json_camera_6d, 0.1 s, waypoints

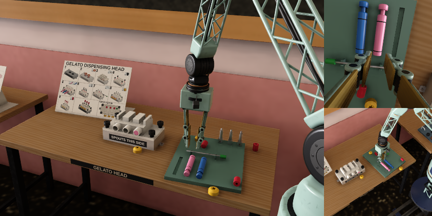R 132 144 1335, -3 92 40, -96 -14 24, 31. Base. Camera 765, 2 -92 -40
{"arm": {"position": [0.132, 0.144, 1.335], "rotation": [-0.279, 0.375, -0.884, -0.960, -0.139, 0.244], "gripper": 0.031}, "base": [0.000, 0.000, 0.000]}

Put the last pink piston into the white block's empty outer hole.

{"arm": {"position": [0.133, 0.156, 1.340], "rotation": [-0.273, 0.377, -0.885, -0.962, -0.131, 0.241], "gripper": 0.031}, "base": [0.000, 0.000, -0.001]}
